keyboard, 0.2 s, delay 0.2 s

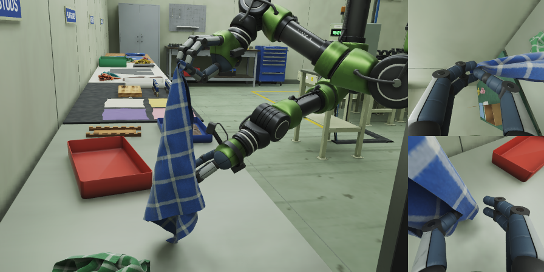R -23 342 795, -78 60 16, 20 0 98, 27, tips 0 -23 145, 12 21 146, -12 20 146. L -34 68 732, -71 21 -68, 13 98 16, 0, tips 0 4 142, 12 -7 145, -12 -1 143. Base. Camera 1316, 1 29 96, 100 -4 0

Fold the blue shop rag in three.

R> x13 thumb 0 2 0 index 0 -2 0 middle 0 -3 0
